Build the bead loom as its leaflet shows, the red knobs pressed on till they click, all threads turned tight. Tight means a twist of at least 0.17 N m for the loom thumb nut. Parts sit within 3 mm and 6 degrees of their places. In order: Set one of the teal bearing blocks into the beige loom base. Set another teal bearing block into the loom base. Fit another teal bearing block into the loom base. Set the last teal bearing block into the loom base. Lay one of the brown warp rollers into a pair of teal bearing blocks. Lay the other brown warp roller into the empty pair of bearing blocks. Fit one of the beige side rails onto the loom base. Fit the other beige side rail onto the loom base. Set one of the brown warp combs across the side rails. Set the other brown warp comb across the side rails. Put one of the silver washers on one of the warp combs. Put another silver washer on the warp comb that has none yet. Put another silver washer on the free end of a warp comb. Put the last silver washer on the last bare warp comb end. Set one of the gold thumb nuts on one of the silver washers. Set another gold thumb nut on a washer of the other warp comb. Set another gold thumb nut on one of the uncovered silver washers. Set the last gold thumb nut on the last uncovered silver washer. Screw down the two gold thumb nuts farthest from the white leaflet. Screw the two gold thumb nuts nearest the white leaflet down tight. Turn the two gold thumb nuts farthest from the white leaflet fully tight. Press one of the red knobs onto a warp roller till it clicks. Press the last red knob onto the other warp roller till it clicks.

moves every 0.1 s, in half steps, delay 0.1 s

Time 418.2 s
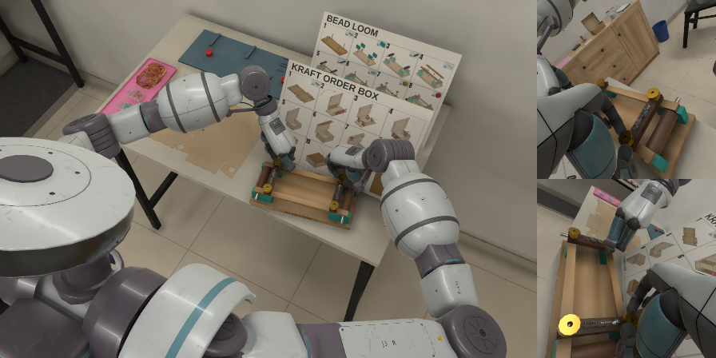C558 R537795432502600498437502577006t524542632i527581634m509555579e576731304 L492796449500600501437499577006t524459633i526419635m509445579e375748438

Rt500499500i500500499 L500498500501518502500i500501499m500501501
Ri500500499 Lt500502500i500500499
R502500499500500500500i500499500 Lt500502500i500500499
Rt500499500i500499500 Lt500501500i500501499
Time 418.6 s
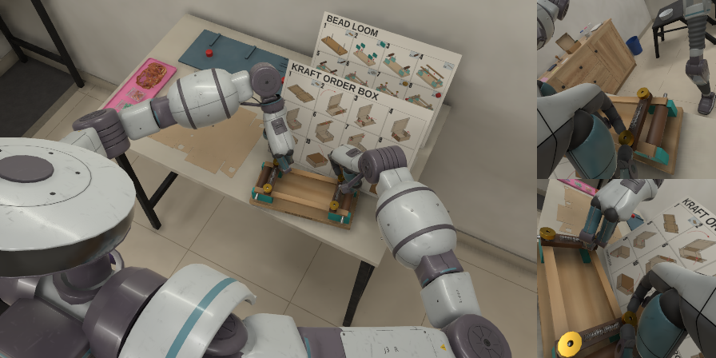C558 R538795432501600500457501590009t525540632i526583634m509555580e577731301 L492796449500600501457499590008t524460633i526417636m509446581e380746439

R500500500t500498500i500500501 L496500497t500502500i500500499
R497502504i501500500 L492502493
Rt500499500i500500499 L489502492
Ri500500499
